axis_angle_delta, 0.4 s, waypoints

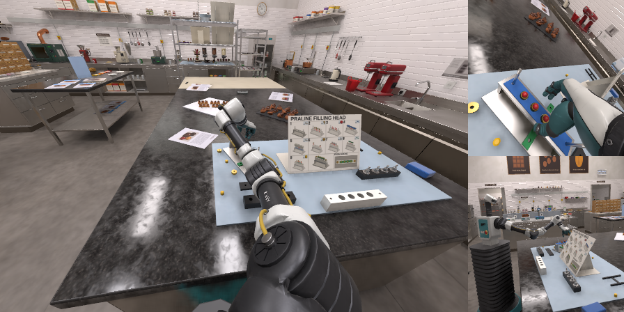R 392 -742 150, 5 -2 -100, -19 -98 1, 63, tips 15 8 125, 24 86 126, 6 86 126, -10 40 66, -22 39 59. Base. Head -58 34. Camera 56 -82 564, 41 -70 -58, -85 -53 3

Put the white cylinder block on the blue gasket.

position: 1.9 1.1 2.7; rotation: 0.00 0.02 1.00 27.4; gripper: 6.3; thumb: 0.0 0.0 0.0; index: 0.0 0.0 0.0; middle: 0.0 0.0 0.0; ring: 0.0 0.0 0.0; little: 0.0 0.1 0.0
base: 0.0 0.0 0.0
